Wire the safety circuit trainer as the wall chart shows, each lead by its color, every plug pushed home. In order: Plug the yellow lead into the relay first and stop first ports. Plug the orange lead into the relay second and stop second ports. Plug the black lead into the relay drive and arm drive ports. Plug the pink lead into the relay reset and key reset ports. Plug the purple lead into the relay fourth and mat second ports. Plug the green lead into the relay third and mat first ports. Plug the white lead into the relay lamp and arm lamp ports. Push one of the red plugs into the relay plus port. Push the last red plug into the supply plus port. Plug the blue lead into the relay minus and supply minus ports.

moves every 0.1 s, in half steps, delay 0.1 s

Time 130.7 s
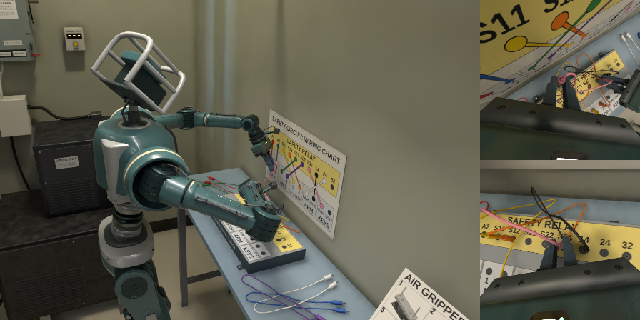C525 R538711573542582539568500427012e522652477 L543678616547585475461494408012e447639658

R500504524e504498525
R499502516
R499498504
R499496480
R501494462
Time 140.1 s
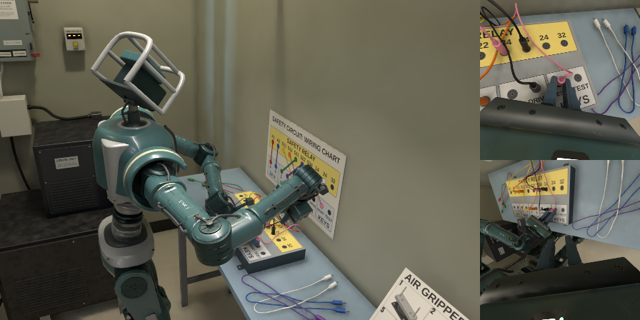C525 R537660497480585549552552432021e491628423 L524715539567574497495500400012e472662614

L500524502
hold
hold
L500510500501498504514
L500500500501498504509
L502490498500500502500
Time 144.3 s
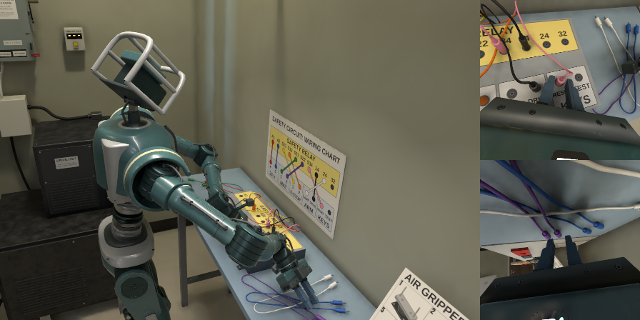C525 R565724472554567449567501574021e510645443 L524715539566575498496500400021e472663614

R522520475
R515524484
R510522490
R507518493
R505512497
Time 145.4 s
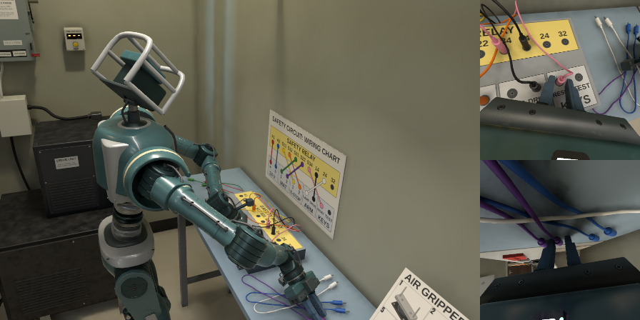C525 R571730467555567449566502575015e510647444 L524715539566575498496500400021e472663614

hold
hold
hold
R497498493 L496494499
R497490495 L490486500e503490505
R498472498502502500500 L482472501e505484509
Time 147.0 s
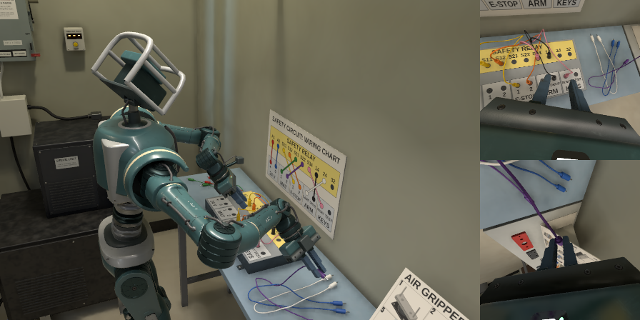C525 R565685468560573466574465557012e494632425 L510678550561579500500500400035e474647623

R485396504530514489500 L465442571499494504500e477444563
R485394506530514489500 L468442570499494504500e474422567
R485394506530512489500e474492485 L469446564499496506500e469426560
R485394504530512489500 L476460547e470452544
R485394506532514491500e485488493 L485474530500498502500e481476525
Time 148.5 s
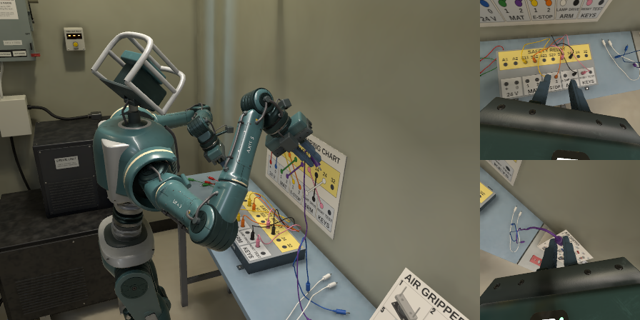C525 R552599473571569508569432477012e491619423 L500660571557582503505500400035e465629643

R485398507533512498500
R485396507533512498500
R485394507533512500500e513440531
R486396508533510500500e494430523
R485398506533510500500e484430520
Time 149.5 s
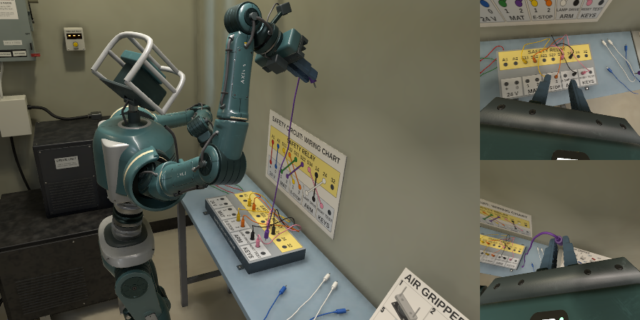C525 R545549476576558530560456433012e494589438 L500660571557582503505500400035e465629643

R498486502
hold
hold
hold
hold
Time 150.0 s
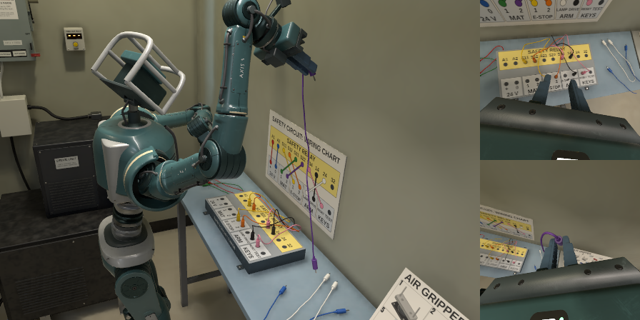C525 R544546476576557531559458431012e494587440 L500660571557582503505500400035e465629643

hold
hold
hold
hold
hold
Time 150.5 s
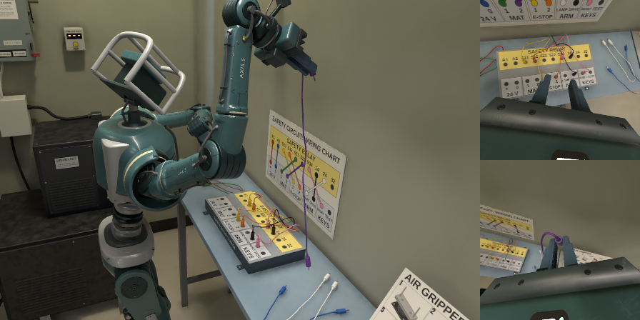C525 R544546476576557531559458431012e494587440 L500660571557582503505500400035e465629643

hold
hold
hold
hold
hold
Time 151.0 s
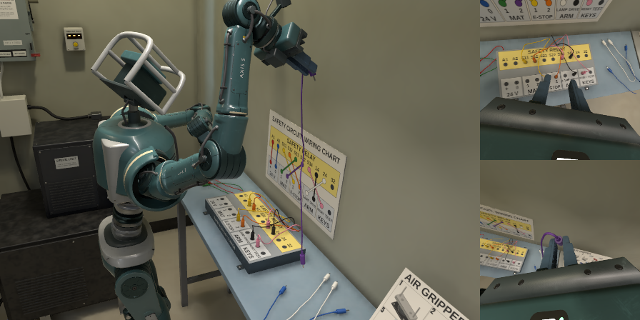C525 R544546476576557531559458431012e494587440 L500660571557582503505500400035e465629643

hold
hold
hold
hold
hold
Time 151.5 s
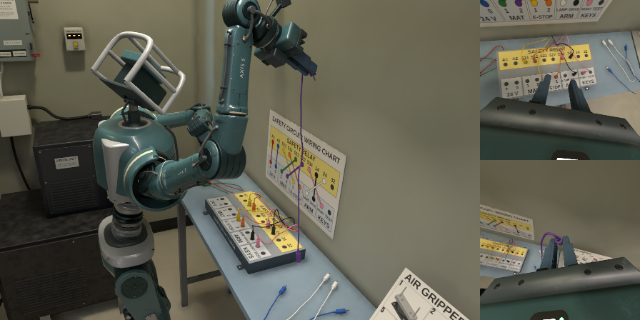C525 R544546476576557531559458431012e494587440 L500660571557582503505500400035e465629643

hold
hold
hold
R499500508502500500500
R495500517504498501500
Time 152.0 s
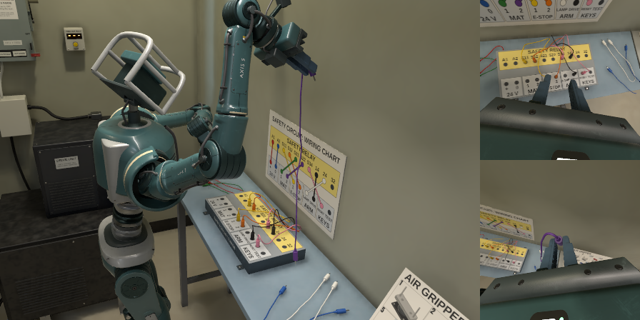C525 R544546476576557531559459431012e494587440 L500660571557582503505500400035e465629643

R491500529504498503500
R487500538504496503500
R481500552506496503500
R477500563507496505500
R475500577509494506500e505486519
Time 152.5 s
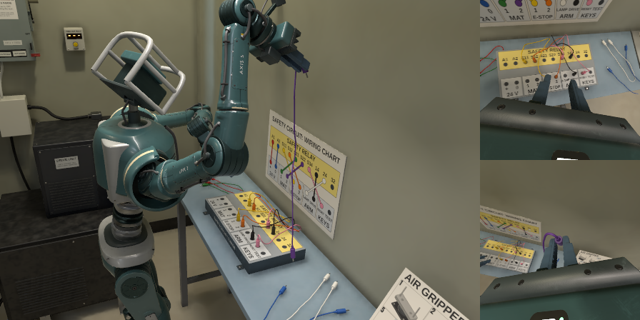C525 R541546487574557536562463431012e496586442 L500660571557582503505500400035e465629643

R471500588509492506500
R467500598511492506500
R464502603513492508500
R463502607513492508500
R463500607513492508500e507476542
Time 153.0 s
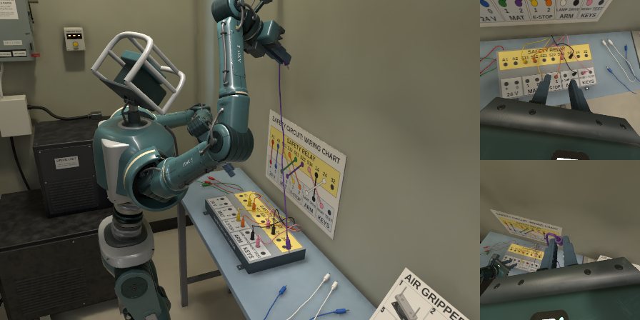C525 R532546512568558546568474432012e498581450 L500660571557582503505500400035e465629643

R463500607513492508500e505476543
R462500605513492506500e506478546
R464502605513492506500e507480552
R464502605511492508500e507480556
R465500599511492508500e505480556
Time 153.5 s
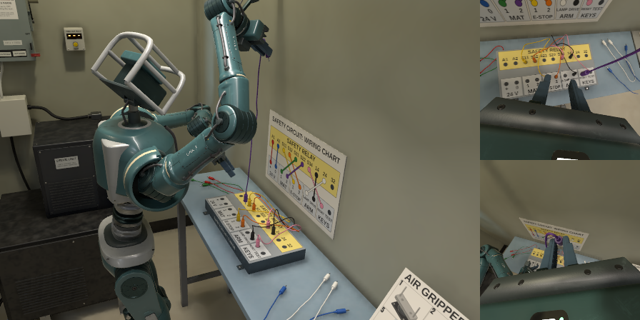C525 R522547541560557556574487434012e500575463 L500661571557582503505500400035e465629643

R468500592511492506500e501484551
R474500579509494506500e500488545
R478500567507494505500
R480500555508496503500
R484500544506496503500
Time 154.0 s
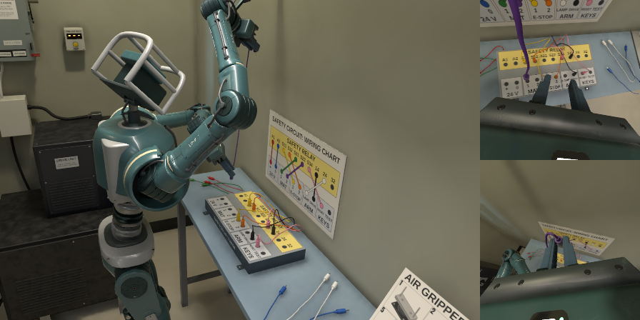C525 R515547563553555564578496438012e501571477 L500660571557582503505500400035e465629643

R489500531
R492500521504498501500
hold
R499500504
R500500500
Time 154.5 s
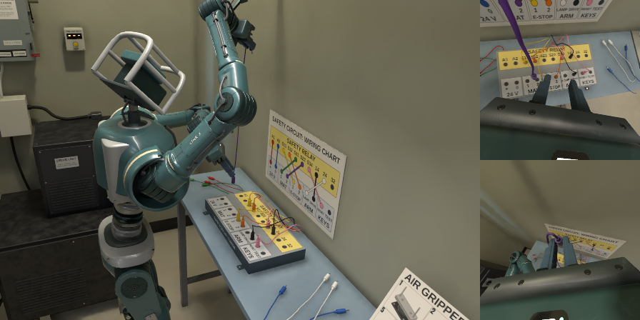C525 R513547569552554567579499439012e501570481 L500660571557582503505500400035e465629643

hold
hold
hold
hold
hold
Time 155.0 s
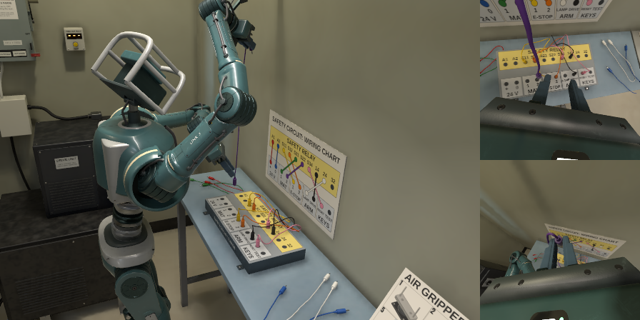C525 R513547569552554567579499439012e501570482 L500660571557582503505500400035e465629643

hold
hold
hold
hold
hold
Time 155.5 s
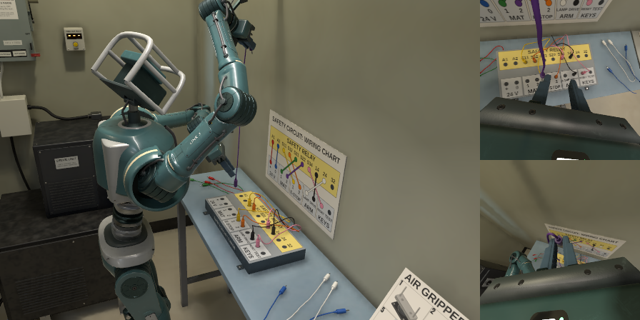C525 R513547569552554567579499439012e501570482 L500660571557582503505500400035e465629643

hold
hold
hold
hold
hold
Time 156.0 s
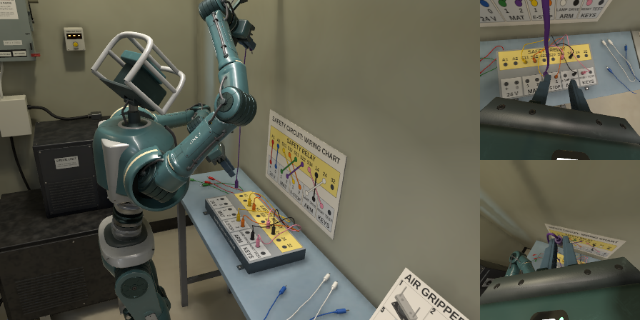C525 R513547569552554567579499439012e501570482 L500660571557582503505500400035e465629643

hold
hold
hold
hold
hold
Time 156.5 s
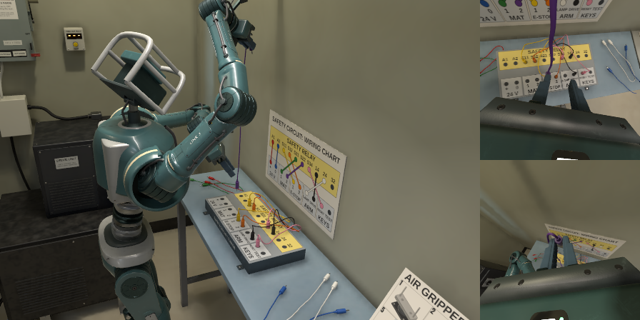C525 R513547569552554567579499439012e501570482 L500660571557582503505500400035e465629643

hold
hold
hold
hold
hold
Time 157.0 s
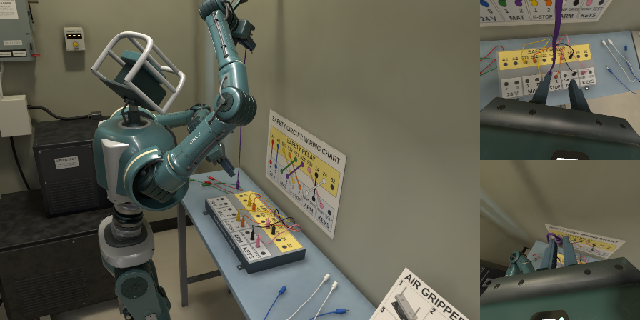C525 R513547569552554567579499439012e501570482 L500660571557582503505500400035e465629643

hold
hold
hold
hold
hold
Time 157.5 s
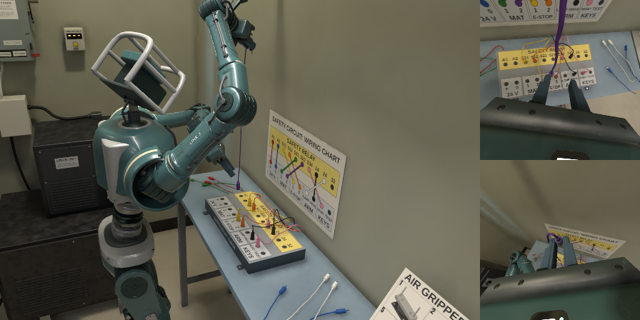C525 R513547569552554567579499439012e501570482 L500660571557582503505500400035e465629643

hold
hold
hold
hold
hold
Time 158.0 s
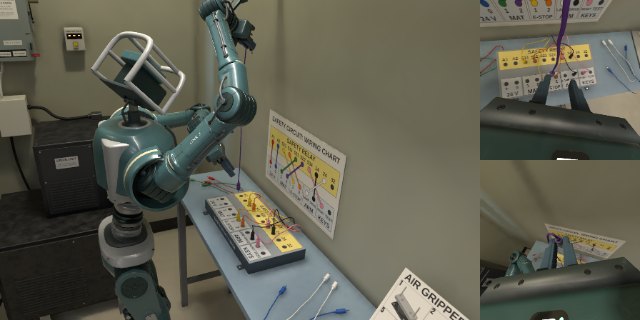C525 R513547569552554567579499439012e501570482 L500660571557582503505500400035e465629643

L505514507
L512528514
L517542517
L522550516498498500500
L523552510
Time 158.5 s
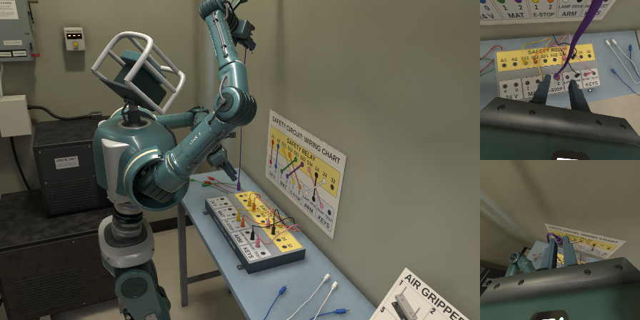C525 R512547569552554567579499439012e501570482 L503667573557582503505500400035e463633646

L522548502500500500500
L519538497
L514528498
hold
L502504500
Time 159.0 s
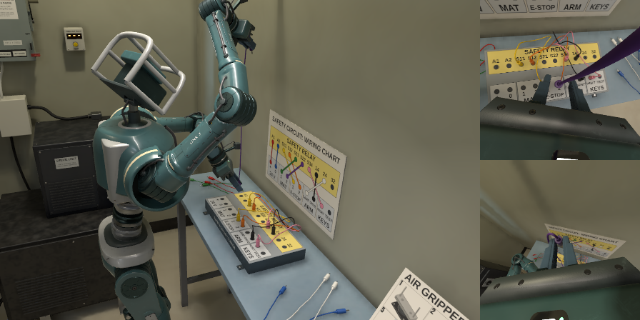C525 R513547569552554567579499439012e501570482 L508678574557582503505500400035e461640646

hold
hold
L500498500500500500464
hold
L500498500
hold
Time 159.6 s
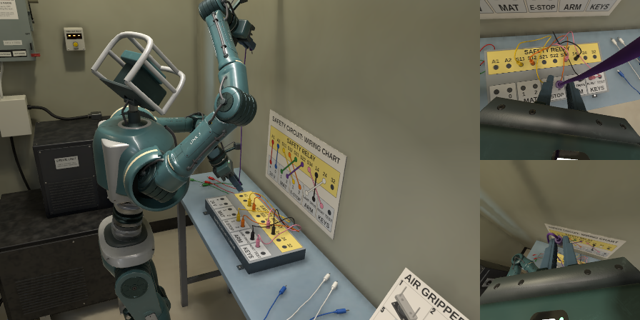C525 R513547569552554567579499439012e501570482 L508678574557582503505500400021e461640646

hold
hold
R509514497498500502500 L498510500
R521530494498498502500 L496524499
R541552489495496503500 L496542499e493520503
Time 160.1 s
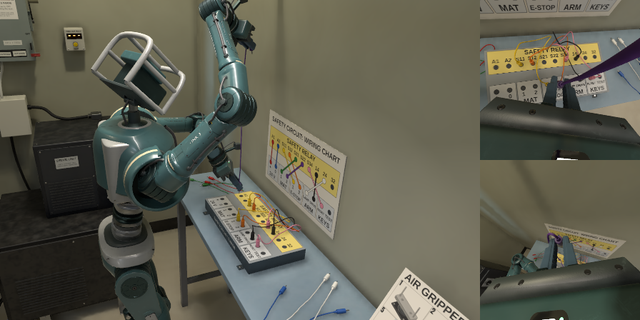C525 R513548569552554566579499439012e501570481 L508678574557582503505500400012e461640646

R553568485493496505500 L494556499e491526503
R560582482493494507500 L496562501e492526499
R562586482493494507500 L498562502
R562586480493494507500e531556463 L502560502
R564588481493494507500e525554464 L504558503
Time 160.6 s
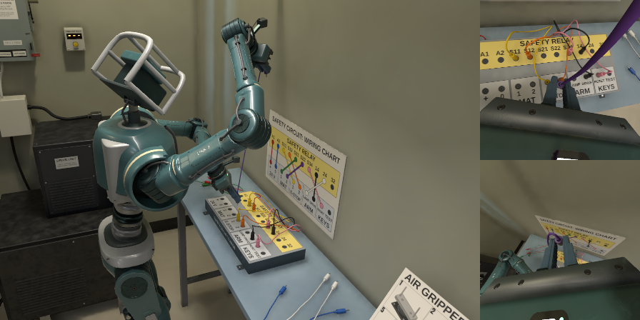C525 R527567565546560566582499443012e511583473 L507693574557582503505500400012e459647646

R564588481493494507500e522554467 L506552503
R564586483491494505500 L510546504
R562588482491494505500 L519530505
R564590483493494507500 L529518507
R564588481493494507500 L535508508
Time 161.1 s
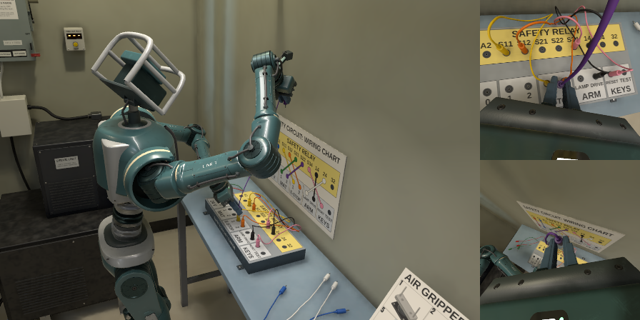C525 R544591560539567563585500448012e517598465 L509705575557582503505500400012e457653646

R564586481493494505500 L537506508
R562586482493494505500e507538485 L539506509
R558590482491496507500 L539510507
R547596486491496507500 L539512507
R536600490493494505500 L537512506
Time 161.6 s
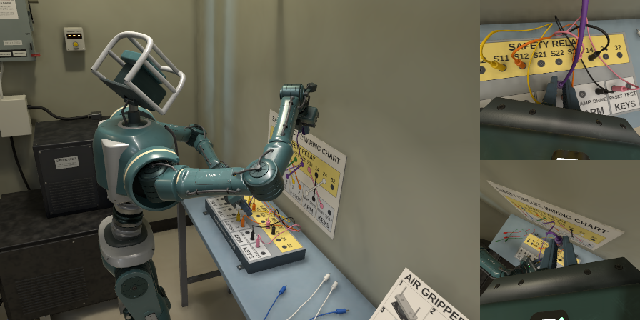C525 R561615555531574560588502453012e520610461 L520708577557582503506500400012e458653644

R523602494493494505500 L535506506e512494492
R515606494493494505500e502536490 L534502506e511490494
R511610496493494507500e500534490 L532500505
R511608498493494507500 L530500505
R511610498493494505500 L522500504
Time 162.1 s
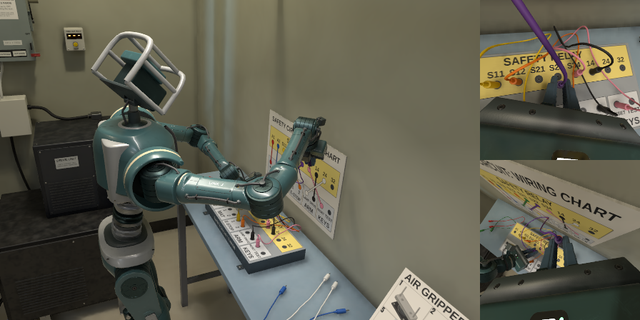C525 R567643553523579557591503458012e521621458 L529710578557582503505499400012e461652642

R511610498491494505500 L514500502
R511606496491494505500
R509596497493496505500
R507572497495496505500e501522506
R504546499e501508504
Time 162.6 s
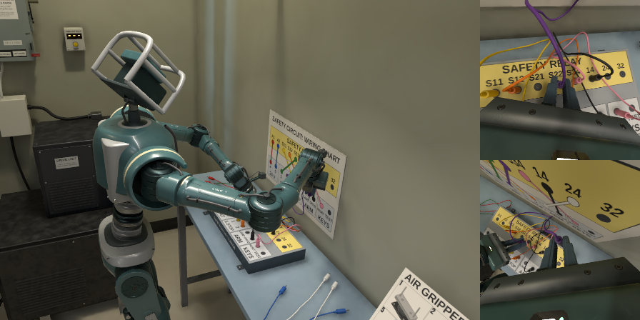C525 R570672552516584552593505463012e521632460 L533710579557582503505499400012e462652641

R502520500e501506504
R500506500e500500500
hold
hold
hold
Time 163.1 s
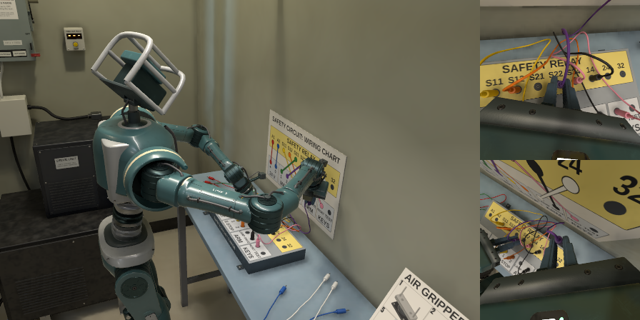C525 R570679552515585551593506464012e522633461 L532710579557582503505499400012e462652641

hold
L504502503
L508506503
L506508501
L500508500
L498510502
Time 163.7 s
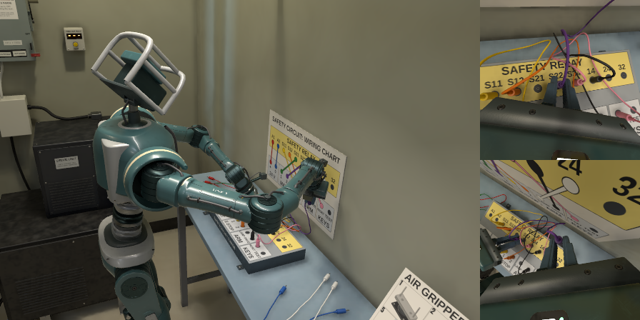C525 R570679552515585551593506464012e522633461 L534711579557582503505499400012e462652641

L500512502
L500516500
L500516498
hold
hold
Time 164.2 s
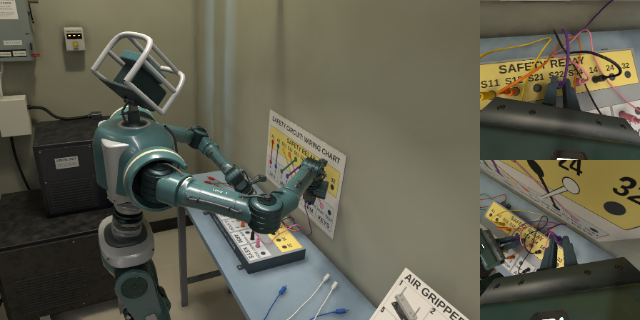C525 R570678552515585551593506464012e522633461 L533713579557582503505500400012e462654640

hold
hold
L500510500
L500518500
L500524500
L500528500
